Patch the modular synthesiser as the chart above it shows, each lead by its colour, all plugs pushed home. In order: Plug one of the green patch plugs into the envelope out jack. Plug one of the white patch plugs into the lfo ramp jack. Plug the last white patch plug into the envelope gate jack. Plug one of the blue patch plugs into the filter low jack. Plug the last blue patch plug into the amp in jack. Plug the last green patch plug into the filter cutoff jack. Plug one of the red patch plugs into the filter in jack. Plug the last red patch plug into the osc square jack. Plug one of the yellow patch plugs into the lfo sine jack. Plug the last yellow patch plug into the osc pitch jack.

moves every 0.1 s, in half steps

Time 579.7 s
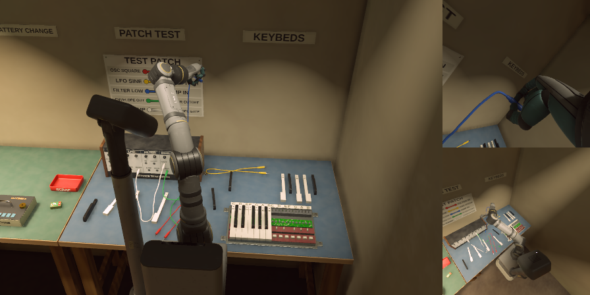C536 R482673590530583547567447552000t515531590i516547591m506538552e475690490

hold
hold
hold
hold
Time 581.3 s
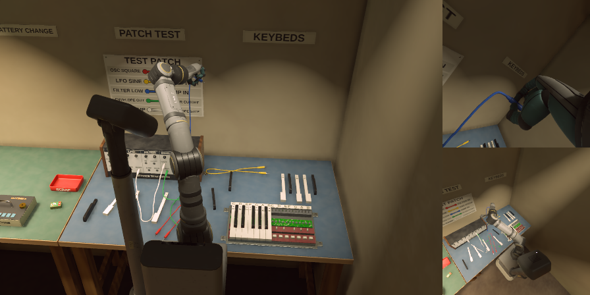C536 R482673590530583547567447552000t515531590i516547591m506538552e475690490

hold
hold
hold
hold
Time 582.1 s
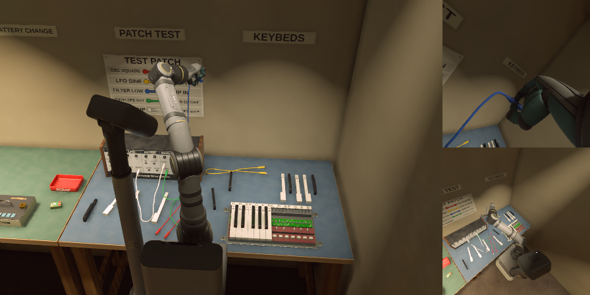C536 R482673590530583547567447552000t515531590i516547591m506538552e475690490

hold
hold
hold
hold
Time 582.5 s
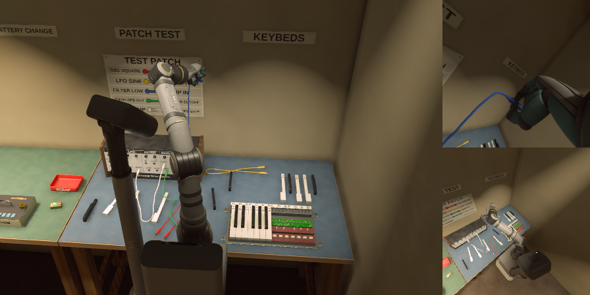C536 R482673590530583547567447552000t515531590i516547591m506538552e475690490

hold
hold
hold
hold
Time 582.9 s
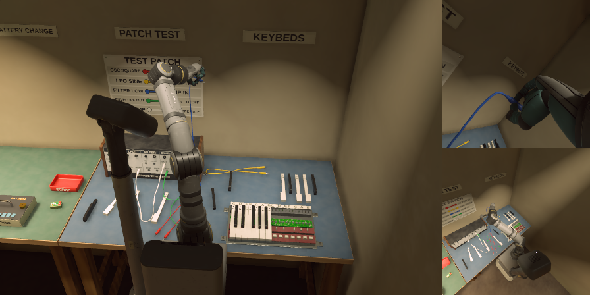C536 R482673590530583547567447552000t515531590i516547591m506538552e475690490

hold
hold
hold
hold
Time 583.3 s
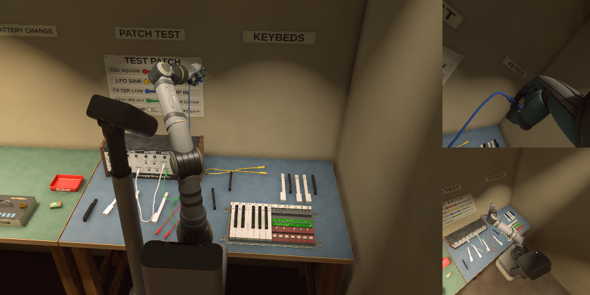C536 R482673590530583547567447552000t515531590i516547591m506538552e475690490

hold
hold
hold
hold
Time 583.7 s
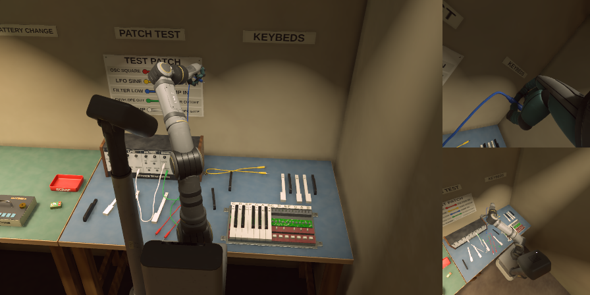C536 R482673590530583547567447552000t515531590i516547591m506538552e475690490

hold
hold
hold
hold
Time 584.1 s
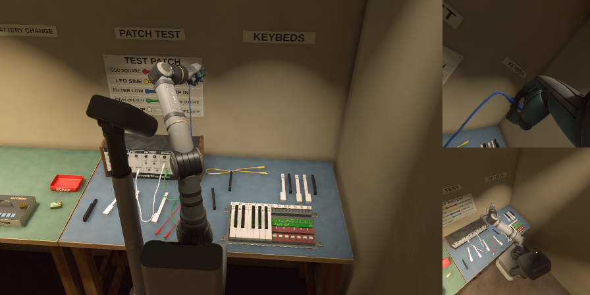C536 R482673590530583547567447552000t515531590i516547591m506538552e475690490

hold
hold
hold
hold
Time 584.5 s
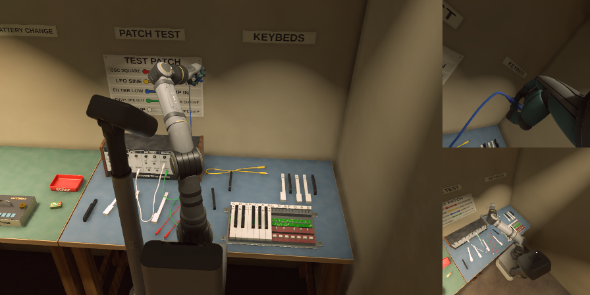C536 R482673590530583547567447552000t515531590i516547591m506538552e475690490

hold
hold
hold
hold
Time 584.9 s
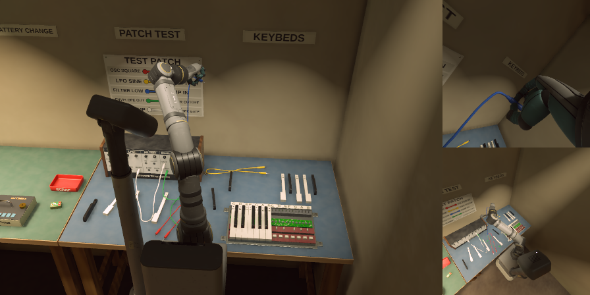C536 R482673590530583547567447552000t515531590i516547591m506538552e475690490

hold
hold
hold
hold
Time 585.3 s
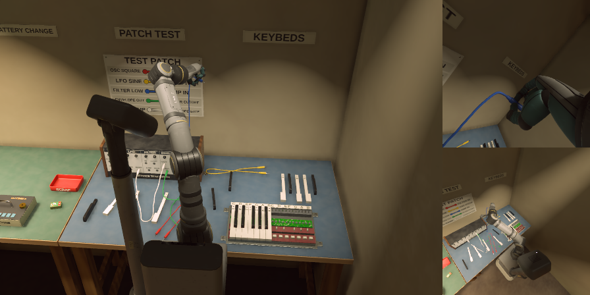C536 R482673590530583547567447552000t515531590i516547591m506538552e475690490

hold
hold
hold
hold
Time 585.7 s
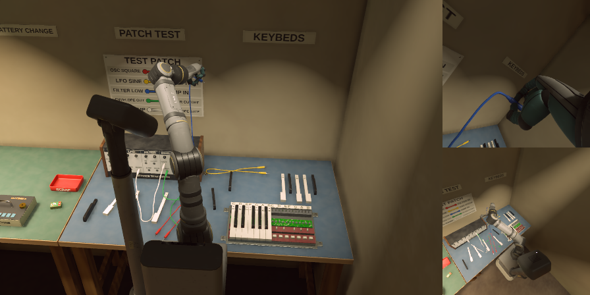C536 R482673590530583547567447552000t515531590i516547591m506538552e475690490

hold
hold
hold
hold
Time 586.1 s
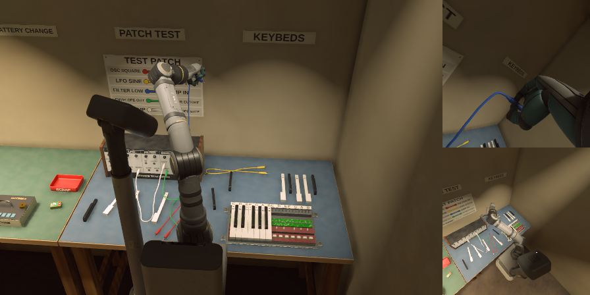C536 R482673590530583547567447552000t515531590i516547591m506538552e475690490

hold
hold
hold
hold
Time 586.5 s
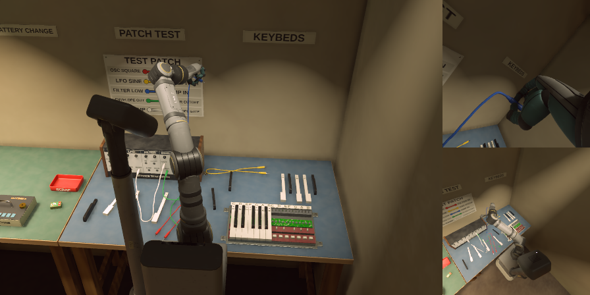C536 R482673590530583547567447552000t515531590i516547591m506538552e475690490

hold
hold
hold
hold
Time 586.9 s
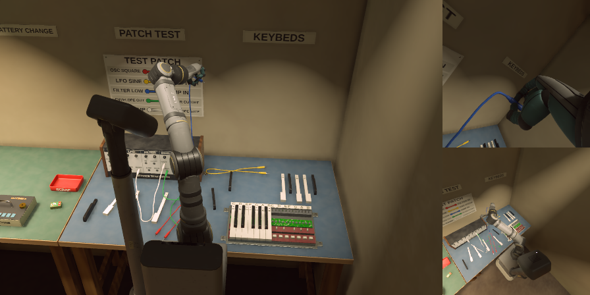C536 R482673590530583547567447552000t515531590i516547591m506538552e475690490

hold
hold
hold
hold
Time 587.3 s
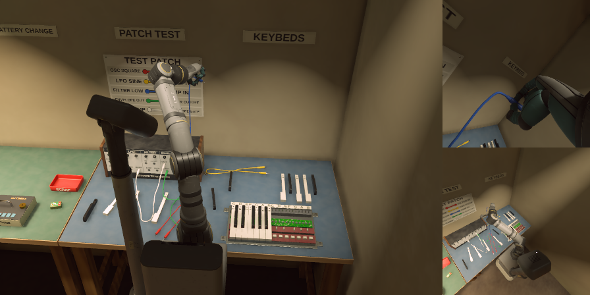C536 R482673590530583547567447552000t515531590i516547591m506538552e475690490

hold
hold
hold
hold
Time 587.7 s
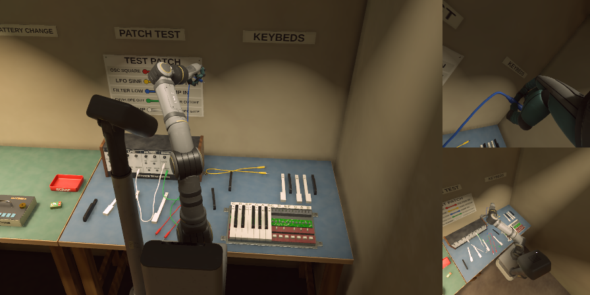C536 R482673590530583547567447552000t515531590i516547591m506538552e475690490

hold
hold
hold
hold
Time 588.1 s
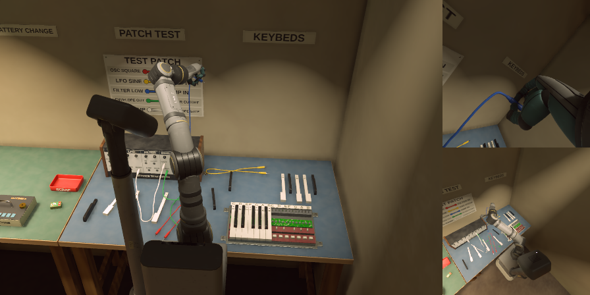C536 R482673590530583547567447552000t515531590i516547591m506538552e475690490

hold
hold
hold
hold
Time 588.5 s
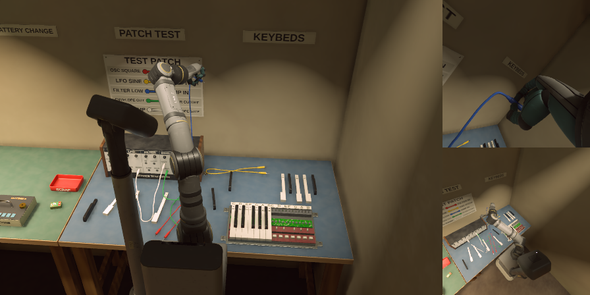C536 R482673590530583547567447552000t515531590i516547591m506538552e475690490

hold
hold
hold
hold
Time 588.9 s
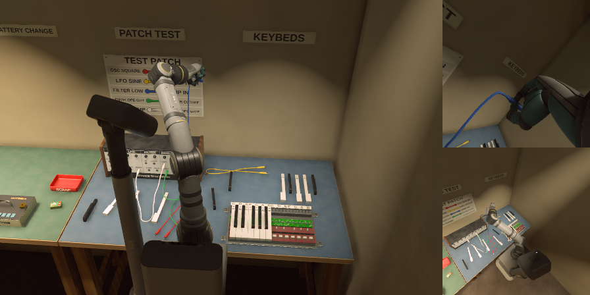C536 R482673590530583547567447552000t515531590i516547591m506538552e475690490

hold
hold
hold
hold
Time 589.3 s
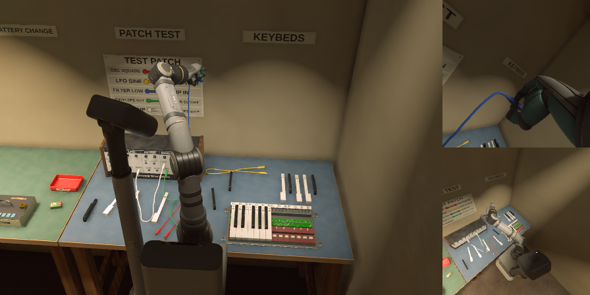C536 R482673590530583547567447552000t515531590i516547591m506538552e475690490

hold
hold
hold
hold
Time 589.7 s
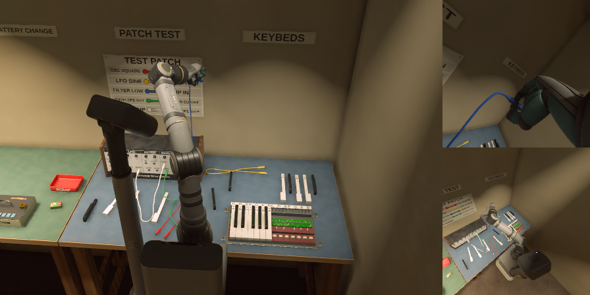C536 R482673590530583547567447552000t515531590i516547591m506538552e475690490

hold
hold
hold
hold
